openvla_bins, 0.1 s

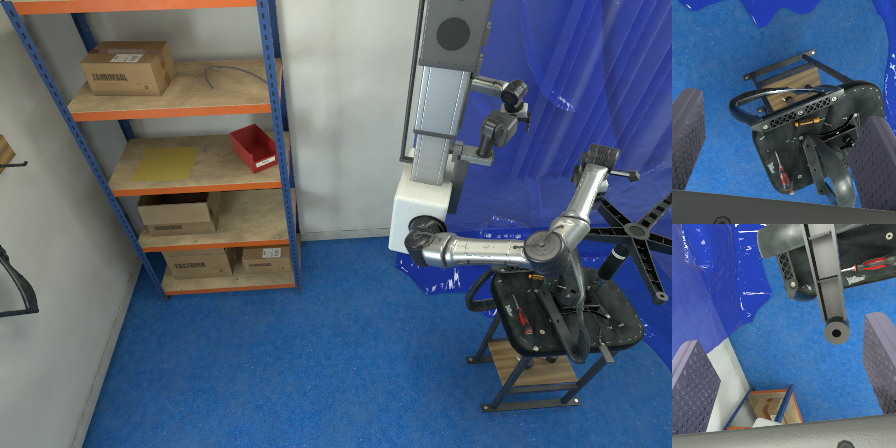R 797 -99 1313, 28 50 82, -6 86 -50, 94. L 730 -401 1703, 32 56 77, 89 11 -44, 94. Base. Camera 1585, -1 -70 -72

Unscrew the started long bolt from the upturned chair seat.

128 128 128 128 128 128 255 128 128 128 128 128 128 255 114 122 118
